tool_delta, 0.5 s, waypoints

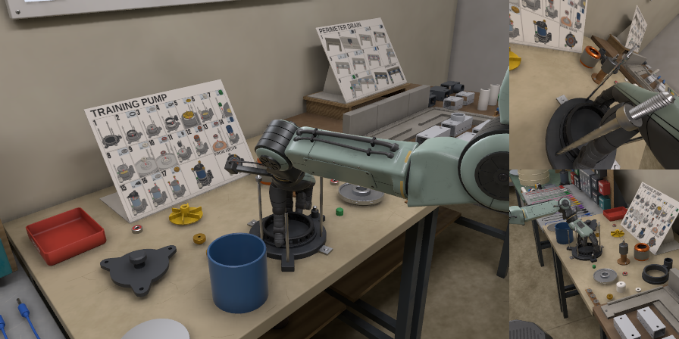R 44 479 787, -3 100 1, 32 0 95, 110, tips 19 -10 148, 30 119 150, 8 119 150, -13 51 67. Base. Camera 516, -2 40 91, 100 6 0

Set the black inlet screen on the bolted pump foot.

R500500502501500500502t500499500i500501500m500501500r500500500 B500500500
